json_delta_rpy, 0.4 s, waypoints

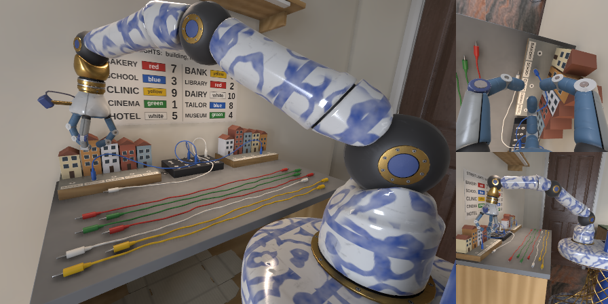R 625 341 134, 12 12 -99, 96 -28 8, 28, tips 0 -22 132, 19 11 133, -19 11 133. Base. Camera -44 341 279, 80 -55 -25, -56 -83 4

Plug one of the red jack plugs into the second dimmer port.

{"arm": {"position": {"x": -58.0, "y": -0.1, "z": -1.9}, "rotation": {"roll": 4.6, "pitch": 8.5, "yaw": -28.5}, "thumb": {"thumb_x": 0.0, "thumb_y": -0.5, "thumb_z": -0.1}, "index": {"index_x": -0.4, "index_y": 0.2, "index_z": 0.4}, "middle": {"middle_x": 0.0, "middle_y": -0.4, "middle_z": 0.0}}, "base": {"forward": 0.0, "left": -0.2, "turn_left": -0.1}}
